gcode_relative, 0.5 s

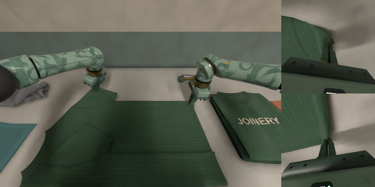R 577 -258 836, 1 0 -100, 100 -1 1, 4. L 662 239 859, 18 23 -96, 90 -42 6, 3. Base. Head 0 45. Camera 183 0 1292, 71 0 -71, 0 -100 0

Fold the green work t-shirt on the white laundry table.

T1 G91 G1 X-19.9 Y0.4 Z22.3 A0.0 B-2.5 C0.1 S5.3
T2 G91 G1 X-50.4 Y-1.5 Z50.9 A-5.3 B-1.3 C7.3 S0.0
